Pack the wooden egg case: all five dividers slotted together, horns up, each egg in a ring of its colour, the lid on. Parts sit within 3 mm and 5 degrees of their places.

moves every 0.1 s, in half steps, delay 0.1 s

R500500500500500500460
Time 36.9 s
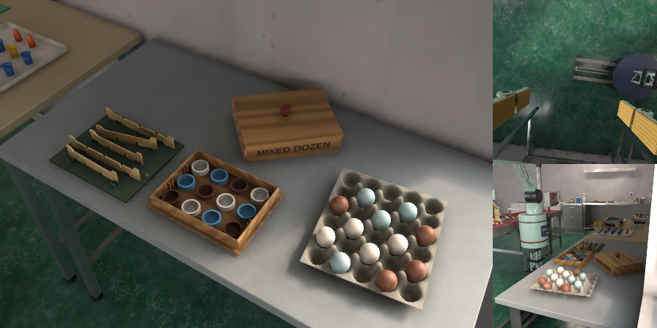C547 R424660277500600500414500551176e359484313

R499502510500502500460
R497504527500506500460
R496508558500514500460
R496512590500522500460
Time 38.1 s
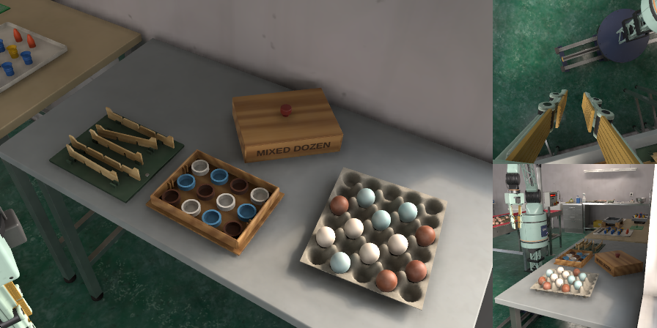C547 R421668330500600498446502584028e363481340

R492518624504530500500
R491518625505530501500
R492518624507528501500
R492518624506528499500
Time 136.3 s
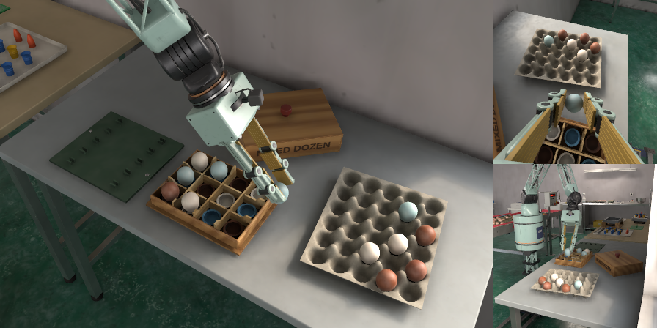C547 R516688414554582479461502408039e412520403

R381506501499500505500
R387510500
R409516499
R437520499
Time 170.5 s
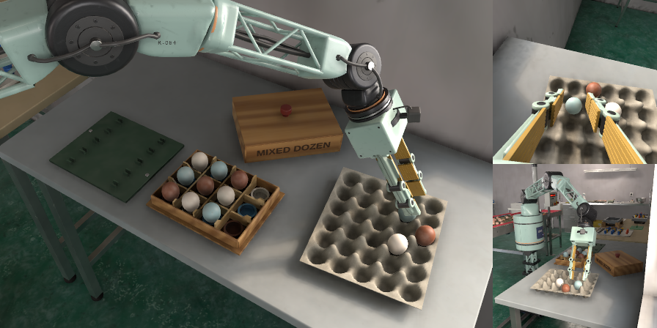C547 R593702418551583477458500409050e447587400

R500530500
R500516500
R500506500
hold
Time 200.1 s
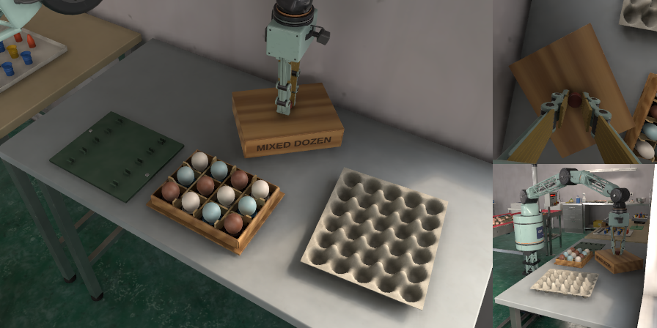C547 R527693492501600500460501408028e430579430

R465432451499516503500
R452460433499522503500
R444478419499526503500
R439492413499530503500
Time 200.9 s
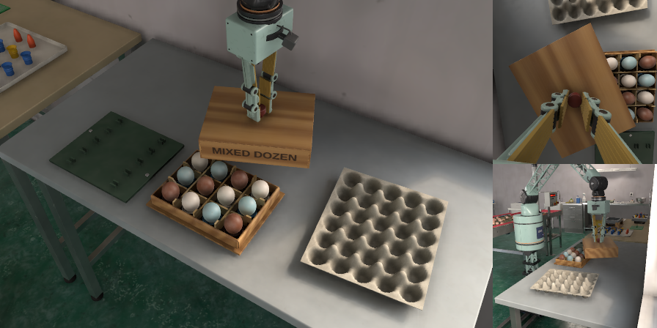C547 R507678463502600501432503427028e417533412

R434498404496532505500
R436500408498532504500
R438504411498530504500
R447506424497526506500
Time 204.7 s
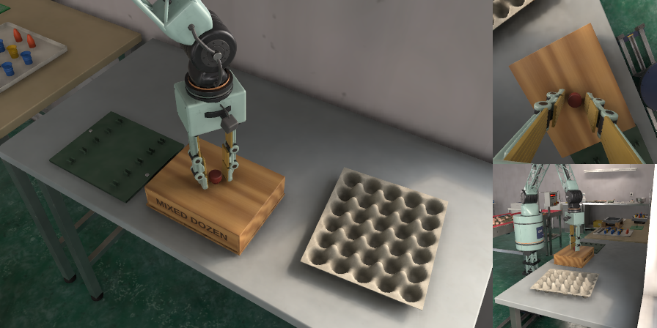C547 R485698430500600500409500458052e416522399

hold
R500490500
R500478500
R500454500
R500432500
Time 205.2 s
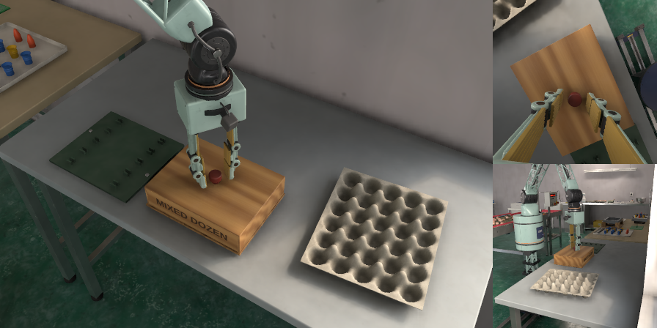C547 R485696430500600500409500458052e415521399

R499418498
R500414500
R500416500
R500420500
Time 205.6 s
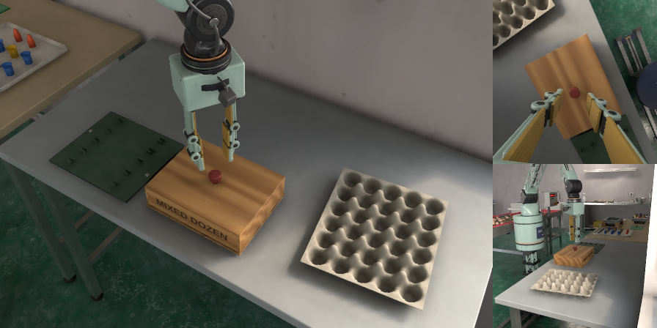C547 R484680430501600500409501458052e408511395

R500440500
R500462500
R500484500
hold
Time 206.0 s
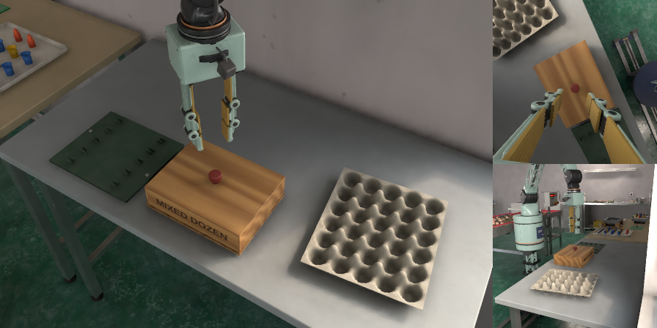C547 R485666430501600500409501458052e402505393

hold
R501502502
hold
hold
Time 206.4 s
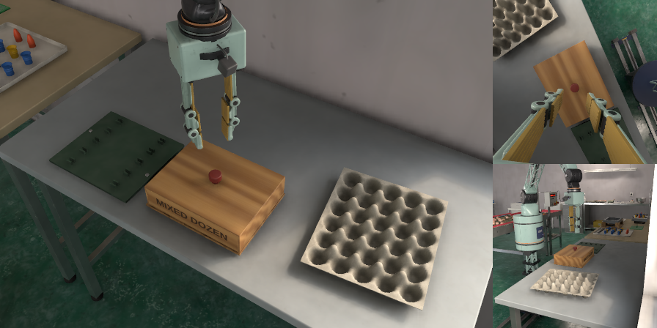C547 R484666430500600500409500458052e402505393

hold
hold
hold
hold
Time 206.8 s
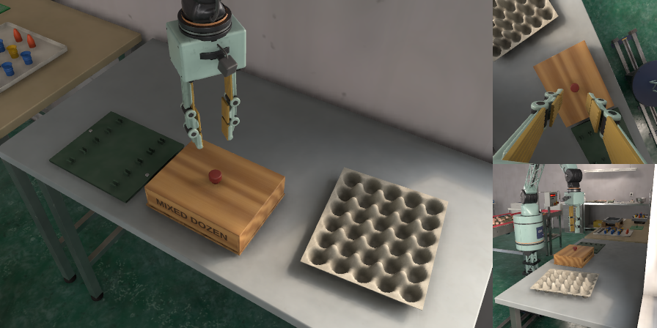C547 R484666430500600500409500458052e402505393

hold
hold
hold
hold
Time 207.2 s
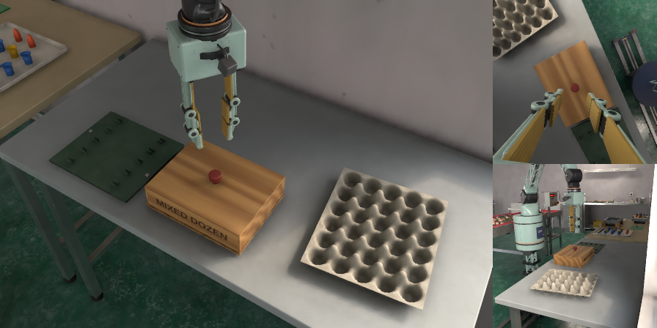C547 R484666430500600500409500458052e402505393

done
